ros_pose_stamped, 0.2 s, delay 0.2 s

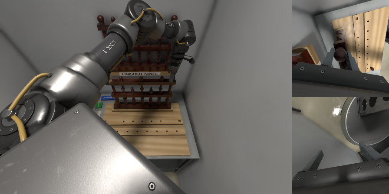R 9 -299 622, 1 2 -100, 1 100 2, 110. L 661 281 1115, 0 0 -100, -97 -24 0, 35. Base. Head 39 50. Camera 110 49 1609, 50 41 -77, 63 -78 0
right_pose: {position: {x: 0.0094, y: -0.2986, z: 0.6220}, orientation: {x: 0.005, y: 1.000, z: 0.009, w: 0.004}}
right_gripper: {position: 0.1100}
left_pose: {position: {x: 0.6610, y: 0.2812, z: 1.1153}, orientation: {x: -0.787, y: 0.616, z: 0.000, w: 0.002}}
left_gripper: {position: 0.0349}
base: {forward: 0.0000, left: 0.0000, turn_left: 0.000}
head: {pan: 0.682, tilt: 0.871}

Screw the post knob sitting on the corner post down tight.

right_pose: {position: {x: 0.0095, y: -0.2985, z: 0.6219}, orientation: {x: 0.005, y: 1.000, z: 0.010, w: 0.004}}
left_pose: {position: {x: 0.6611, y: 0.2814, z: 1.1152}, orientation: {x: -0.745, y: 0.667, z: 0.000, w: 0.002}}
left_gripper: {position: 0.0499}
base: {forward: -0.0001, left: 0.0000, turn_left: 0.000}
head: {pan: 0.681, tilt: 0.871}
